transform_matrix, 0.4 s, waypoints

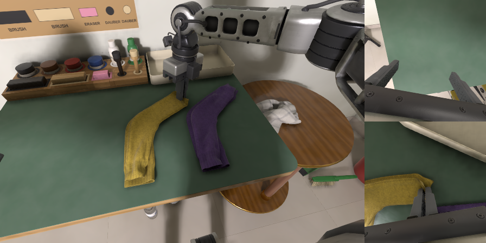R 524 -126 802, -5 9 -99, 53 -84 -11, 4. L 369 304 889, 23 -10 -97, -40 -91 0, 110. Base. Head -15 48. Camera 116 -20 1150, 65 -17 -74, -26 -97 0
right matrix: 0.845 0.533 -0.052 0.524 0.535 -0.840 0.092 -0.126 0.005 -0.106 -0.994 0.802; gripper: 0.004
left matrix: 0.884 -0.404 0.234 0.369 -0.391 -0.915 -0.101 0.304 0.255 -0.002 -0.967 0.889; gripper: 0.110
base: 0.000 0.000 0.000
head: -0.261 0.839

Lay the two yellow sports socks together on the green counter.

right matrix: 0.845 0.532 -0.051 0.524 0.535 -0.841 0.080 -0.123 0.000 -0.095 -0.995 0.815; gripper: 0.035
